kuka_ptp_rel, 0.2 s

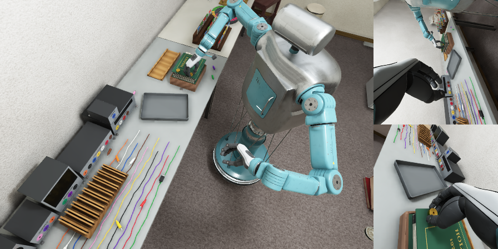R joints 85 95 -106 130 45 -37 44, 374 -372 128, 0 0 -100, 98 19 0, 16, tips 15 30 124, 23 60 126, 6 63 125. L joints 27 61 -1 107 114 -73 -94, 468 293 301, 60 -33 -73, 25 94 -21, 15, tips 15 -32 125, 24 -62 125, 6 -62 126. Torso joints 325. Base. Camera 778 594 1110, -22 -51 -83, -95 31 5

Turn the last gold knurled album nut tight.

R: PTP_REL {A1 -0.27, A2 -3.57, A3 -0.81, A4 4.41, A5 -12.06, A6 -15.15, A7 26.99}
R: GRIP(1.9)
